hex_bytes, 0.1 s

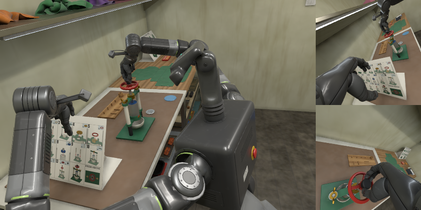R -197 412 1061, 0 100 -1, -51 1 86, 25, tips 15 26 124, 24 67 125, 6 66 125, -9 41 57, -21 41 51. L -319 352 581, -8 95 29, 26 30 -92, 66, tips 15 -6 124, 24 -87 125, 7 -88 125, -10 -41 66, -21 -39 60. Base. Camera 736, -5 48 88, 99 10 0

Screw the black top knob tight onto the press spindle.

8088028027E87FA96BBF38007C98008008188008008187FF8017FE80F7FC80080E7F88008038008008004F5800800800800800800800800800800800800800800800800800800
